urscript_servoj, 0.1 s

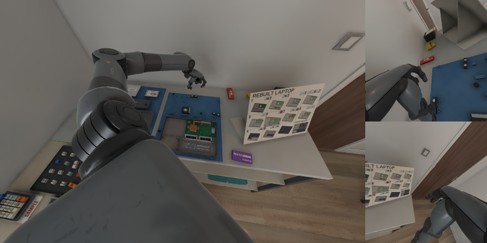R joints 59 74 -26 98 -108 87 -149, 581 -242 430, 0 0 -100, 100 0 0, 96, tips 17 -13 122, 29 106 123, 6 107 125, -18 107 121. L joints 37 82 -52 84 100 -38 -19, 607 475 135, 0 0 -100, -93 36 0, 38, tips 17 -9 114, 27 -83 116, 6 -43 75, -13 -41 67. Torso joints 738. Base. Head 48 55. Camera 99 53 663, 39 43 -82, 74 -68 0
servoj([1.0248, 1.2997, -0.4576, 1.7167, -1.8795, 1.5243, -2.5919]) # right
rq_move(0) # right
set_thumb([0.017, -0.013, 0.122]) # right
set_index([0.029, 0.106, 0.123]) # right
set_middle([0.006, 0.107, 0.125]) # right
set_ring([-0.018, 0.107, 0.121]) # right
servoj([0.6451, 1.4322, -0.9016, 1.4632, 1.7536, -0.6552, -0.3312]) # left
rq_move(155) # left
set_thumb([0.017, -0.009, 0.114]) # left
set_index([0.027, -0.083, 0.116]) # left
set_middle([0.006, -0.043, 0.075]) # left
set_ring([-0.013, -0.041, 0.067]) # left
set_torso([0.738])
set_base([0.000, 0.000, 0.0000])
set_head([0.8290, 0.9543])

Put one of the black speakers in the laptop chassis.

servoj([1.0256, 1.2996, -0.4571, 1.7138, -1.8781, 1.5246, -2.5940]) # right
servoj([0.7545, 1.2720, -0.8144, 1.1240, 1.9064, -0.9236, -0.7844]) # left
rq_move(154) # left
set_ring([-0.013, -0.041, 0.066]) # left
set_base([0.000, 0.000, -0.0003])
set_head([0.8280, 0.9541])
